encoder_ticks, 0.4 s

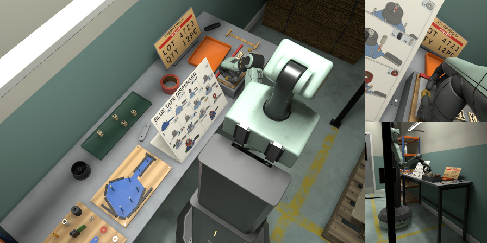R joints -29 17 100 25 -89 -38, 515 353 939, -1 0 -100, 29 96 0, 5, tips 22 39 128, 24 74 129, 8 52 80, -13 49 71. Torso joints 707. Base. Camera -448 -60 2296, 40 30 -87, 56 -83 -2
1721,2246,3186,2332,1031,1616,5,22,39,128,24,74,129,8,52,80,-13,49,71,707,0,0,2048

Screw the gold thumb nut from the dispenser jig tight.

1659,2192,3264,2137,1099,1923,5,23,39,128,24,75,130,8,52,80,-13,49,72,707,0,0,2048
